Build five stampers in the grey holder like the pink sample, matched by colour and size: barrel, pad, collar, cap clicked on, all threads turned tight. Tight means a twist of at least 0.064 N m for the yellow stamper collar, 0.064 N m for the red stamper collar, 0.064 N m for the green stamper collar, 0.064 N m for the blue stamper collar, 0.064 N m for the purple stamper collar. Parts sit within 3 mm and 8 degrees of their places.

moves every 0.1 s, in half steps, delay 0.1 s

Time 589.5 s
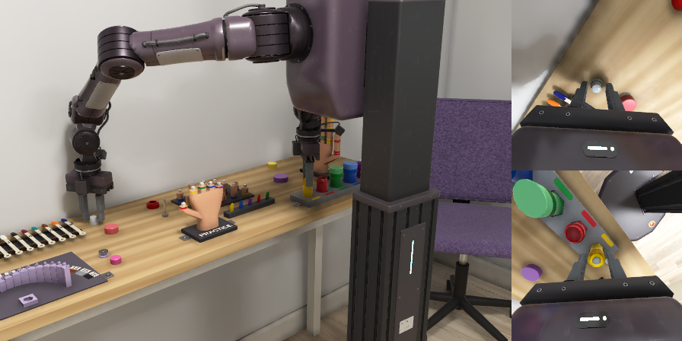C519 R538638633501600500536500407039e566520681 L393649597500600500597500476034e432534550

R503500499500392500500e500498500
R503498499499392502500e500494500
R503498499499392502500e502496501
R503500499500402500500e498500499
R501498498500418500486e503506502
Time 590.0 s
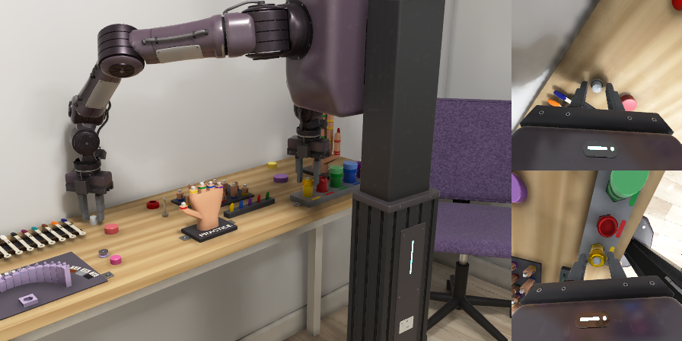C519 R538638633500600500596500472039e566519680 L393649597500600500597500476034e432534550

R501498498500444500500
R503500499500472500500
R503500499500488500500
hold
hold
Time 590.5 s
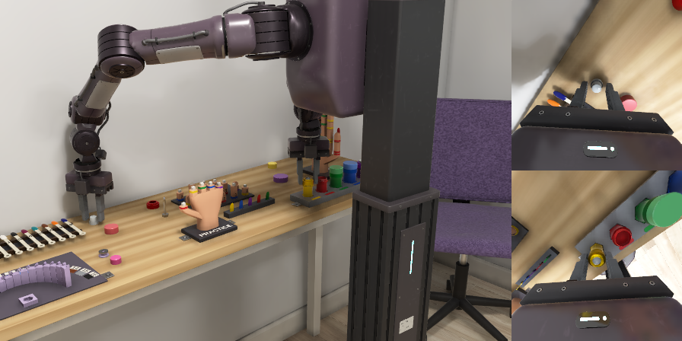C519 R538638633500600500600500509031e566519680 L393649597500600500597500476034e432534550

hold
hold
R503500499500526500500
R503500499500554500500
R503500499500582500500
R501500498500604500500
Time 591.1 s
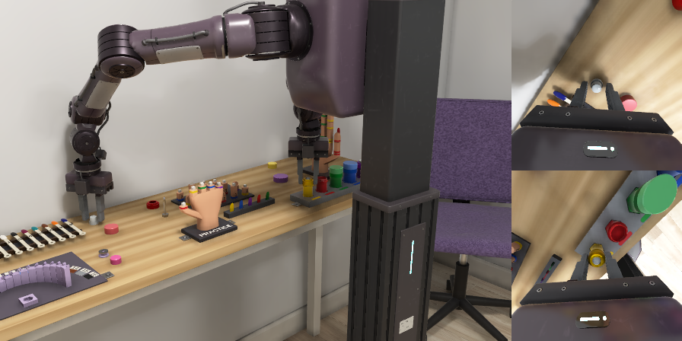C519 R538638633501600500596499471031e569523682 L393649597500600500597500476034e432534550

R501500498502612501500
R501500498501614503500
R501500498499616502500
R501500498499616502500
R501500498500616500500
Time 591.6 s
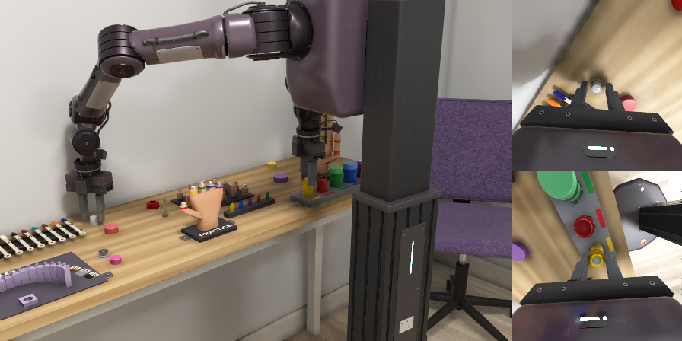C519 R538638633501600500518500402031e576532685 L393649597500600500597500476034e432534550

R501500498500616500500e517524504
R501500498502616501500
R501500498502616501500
R500500500499616502500
R500500500499614502500
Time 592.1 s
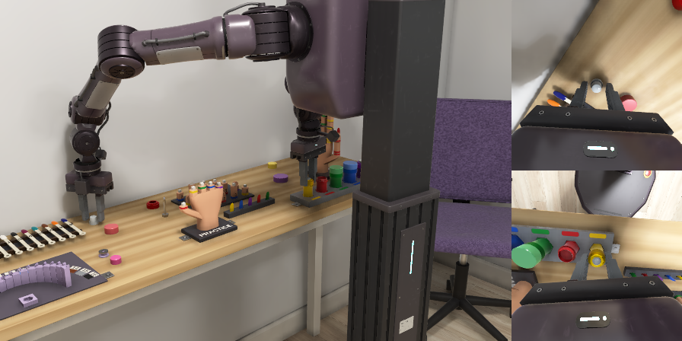C519 R538638633501600499420500440031e581540685 L393649597500600500597500476034e432534550

R501500498502614501500
R501500498502616501500e503506499
R500498500500616500500e499494502
R500498500500616500500e503506499
R500500500502616501500e497498501
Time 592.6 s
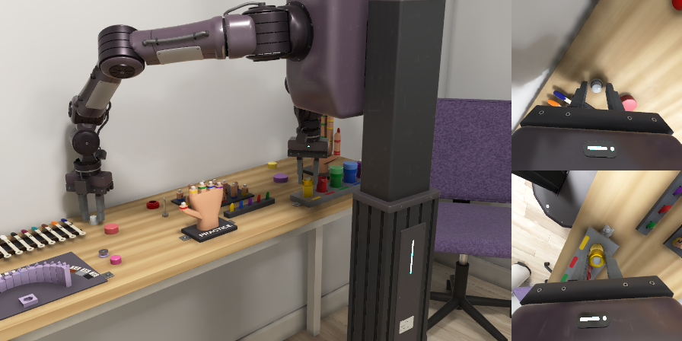C519 R538638633501600500416501554031e583544685 L393649597500600500597500476034e432534550

R502500501501616503500e503500499
R502498501501614503500e498494499
R502498501502614501500e497496501
R500500500500616500500e503508499
R501500498500614500500e499500502
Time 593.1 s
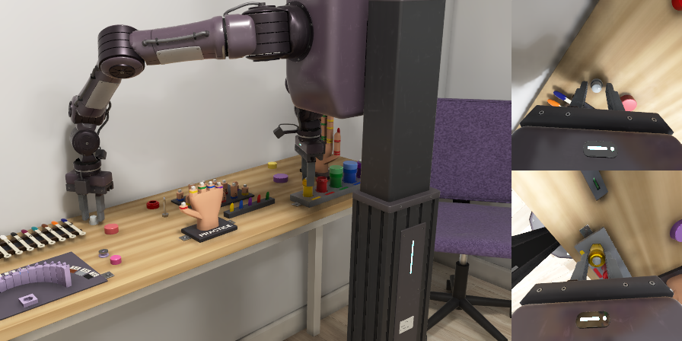C519 R538638633500600500499500600031e583544685 L393649597500600500597500476034e432534550

R503498499502600501500e496494502
R503498499502582501500
R503500499500548500500
R502500501499516502500
hold
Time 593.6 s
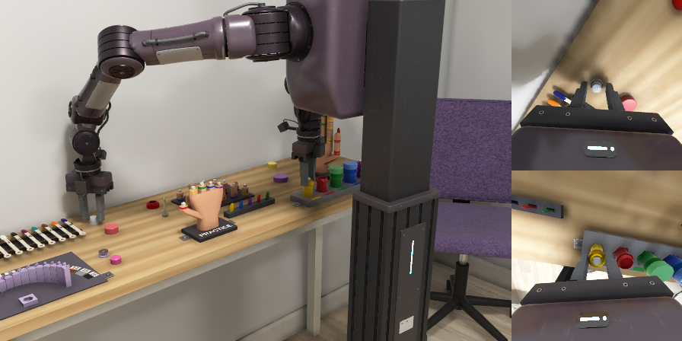C519 R538638633500600500556500583031e583544685 L393649597500600500597500476034e432534550

hold
R501498498502502501510 L503498499500500500480
R501498498502500501508
R501498498500478500500
R501500498500450500500
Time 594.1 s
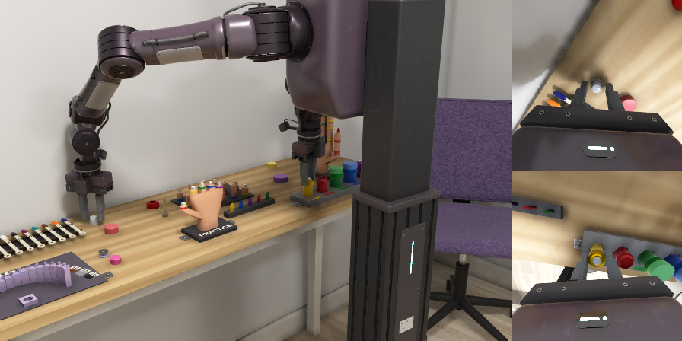C519 R538638633500600500546500589035e583544685 L393649597500600500597500476025e432534550

R503500499500418500500e489480502
R503498499500396500500
R503498499500386500500e484472502
R503498499500384500500
R503498499500384500500e483470500
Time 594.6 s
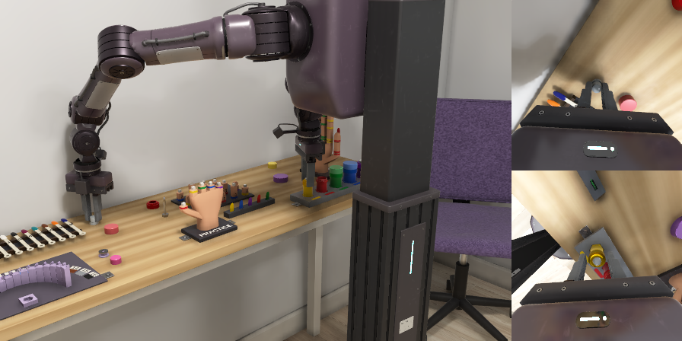C519 R538638633500600500449500586039e579538685 L393649597500600500597500476017e432534550

R503500499500384500500 L503494499
R503498499499384502500e482468495 L508482503500502500500
R503498499499384502500 L517466507500506500500
R503498499500382500500 L543460519499516502500
R504498498500382500500e476468493 L569458534499526502500
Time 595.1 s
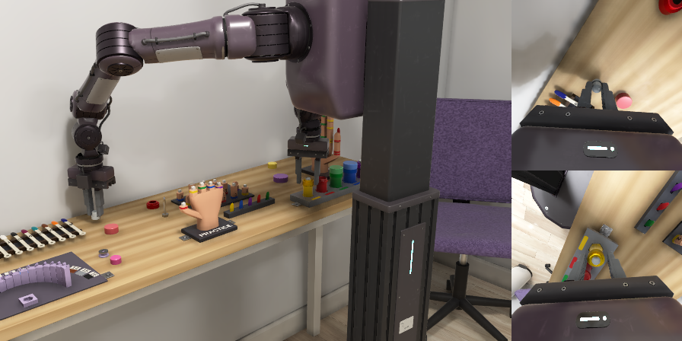C519 R538638632500600500400500504039e574530684 L397643599500600500595500470017e432532547

R503498499500384500500 L591458544500536500500
R503498499500384500500e475466488 L602460552500544500500e498480513
R503498499500384500500 L607462552500550500500
R502500501499384502500 L609466549498554499500
R503500499499384502500e492488494 L612470544498556499500
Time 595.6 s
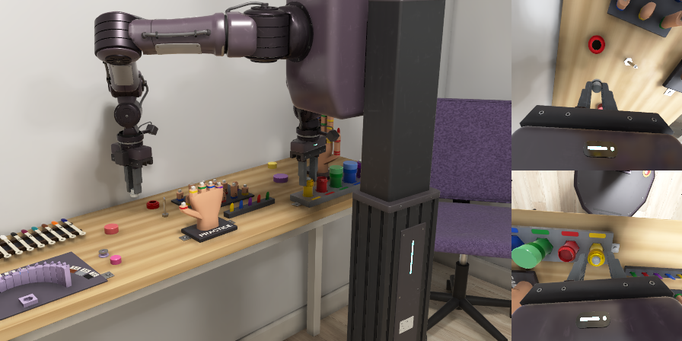C519 R538638633500600499463500407039e568521681 L427632614499600500570500428017e432527549

R503498499500384500500e493496496 L616472539501558498500
R503498499500384500500e498500499 L619478531501560498500e500488543
R500498500500386500500 L620482525500560500500e504488558
R502500501500400500500e502500501 L623490518500556500500e504494558
R503500499500418500487 L623494510500554500500e508500560
